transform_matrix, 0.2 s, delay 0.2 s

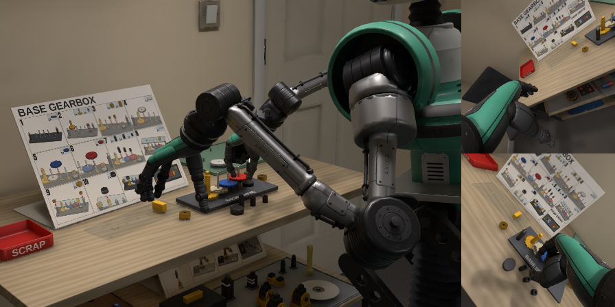R 464 52 89, 0 0 -100, 99 16 0, 15, tips 15 26 124, 15 68 125, 7 43 73, -10 39 65, -22 39 59. L 315 456 174, 0 0 -100, -100 0 0, 96, tips 15 12 123, 21 -106 124, 4 -106 125, -13 -107 122, -28 -104 102. Base. Camera -414 1284 580, 57 -77 -28, -80 -59 0
right matrix: -0.157 0.988 0.000 0.464 0.988 0.157 0.004 0.052 0.004 0.001 -1.000 0.089; gripper: 0.015; thumb: 0.015 0.026 0.124; index: 0.015 0.068 0.125; middle: 0.007 0.043 0.073; ring: -0.010 0.039 0.065; little: -0.022 0.039 0.059
left matrix: 0.000 -1.000 0.000 0.315 -1.000 0.000 -0.001 0.456 0.001 0.000 -1.000 0.174; gripper: 0.096; thumb: 0.015 0.012 0.123; index: 0.021 -0.106 0.124; middle: 0.004 -0.106 0.125; ring: -0.013 -0.107 0.122; little: -0.028 -0.104 0.102
base: 0.000 0.000 0.000

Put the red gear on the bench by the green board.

right matrix: -0.220 0.975 -0.003 0.510 0.975 0.220 -0.003 -0.005 -0.002 -0.003 -1.000 0.120; gripper: 0.042; thumb: 0.015 0.007 0.124; index: 0.015 0.086 0.125; middle: 0.007 0.043 0.074; ring: -0.010 0.040 0.066; little: -0.021 0.039 0.059
left matrix: 0.000 -1.000 0.000 0.315 -1.000 0.000 0.000 0.456 0.000 0.000 -1.000 0.174
